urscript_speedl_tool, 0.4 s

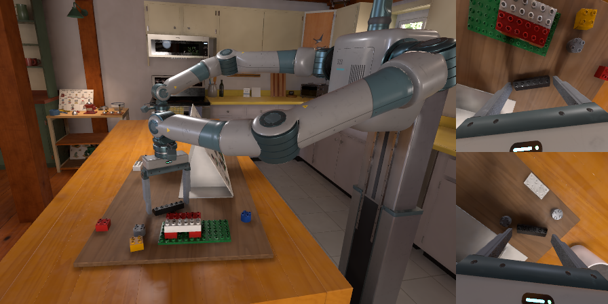R -286 395 1181, 0 100 0, -61 0 79, 106. L -178 437 756, 0 100 0, -84 0 -54, 112. Base. Camera 1430, 1 32 95, 100 -3 0

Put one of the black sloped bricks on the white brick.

speedl(in_tool([0.000, 0.000, 0.000, 0.00, 0.00, 0.02]), a=5) # right
rq_move(43) # right
speedl(in_tool([0.001, 0.000, 0.001, 0.00, 0.01, 0.00]), a=5) # left
rq_move(87) # left
set_base([0.000, 0.000, 0.000])
